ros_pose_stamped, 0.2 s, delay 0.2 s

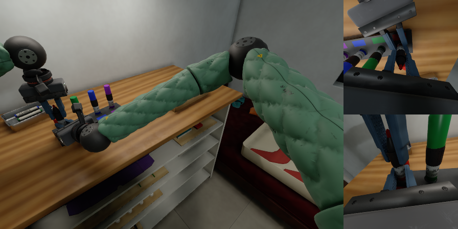R 608 399 57, 52 83 -17, 85 -53 -1, 20. L 606 397 101, 0 0 -100, -41 91 0, 24. Base. Camera 148 5 438, 80 -1 -59, -1 -100 1
right_pose: {position: {x: 0.6075, y: 0.3993, z: 0.0568}, orientation: {x: -0.672, y: -0.369, z: -0.561, w: 0.312}}
right_gripper: {position: 0.0204}
left_pose: {position: {x: 0.6061, y: 0.3974, z: 0.1011}, orientation: {x: 0.208, y: -0.978, z: 0.002, w: 0.001}}
left_gripper: {position: 0.0236}
base: {forward: 0.0000, left: 0.0000, turn_left: 0.000}

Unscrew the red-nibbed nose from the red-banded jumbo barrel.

right_pose: {position: {x: 0.6073, y: 0.3992, z: 0.0570}, orientation: {x: -0.670, y: -0.370, z: -0.563, w: 0.311}}
right_gripper: {position: 0.0005}
left_pose: {position: {x: 0.6070, y: 0.3974, z: 0.1015}, orientation: {x: 0.613, y: -0.790, z: 0.001, w: 0.001}}
left_gripper: {position: 0.0004}
